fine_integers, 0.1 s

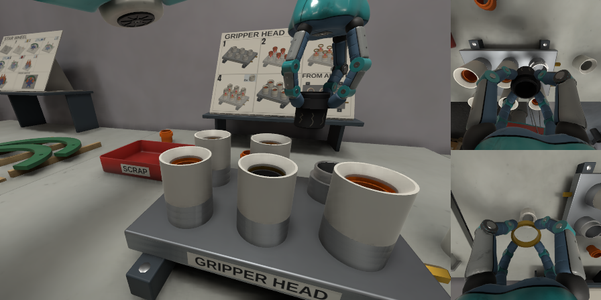R 441 -145 182, 1 1 -100, 45 89 1, 43, tips 0 -27 123, 27 0 122, 0 29 123, -29 0 123. L 435 93 198, 0 -1 -100, 89 -45 0, 43, tips 0 27 123, 27 0 122, 0 -30 123, -29 0 123. Base. Head 34 21. Camera 154 52 216, 78 52 -35, 56 -83 0
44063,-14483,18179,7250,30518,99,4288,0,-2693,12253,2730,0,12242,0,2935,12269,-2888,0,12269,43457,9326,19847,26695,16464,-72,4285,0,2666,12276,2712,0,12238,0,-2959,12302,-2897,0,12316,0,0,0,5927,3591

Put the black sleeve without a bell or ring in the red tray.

44078,-14444,18187,7251,30519,89,2826,-100,-1293,11653,822,200,11444,-500,435,11169,-487,200,11169,44589,14602,19900,26711,16476,-103,2815,0,937,11520,500,0,11204,0,-422,11197,-353,0,11133,1,1,-2,5921,3593
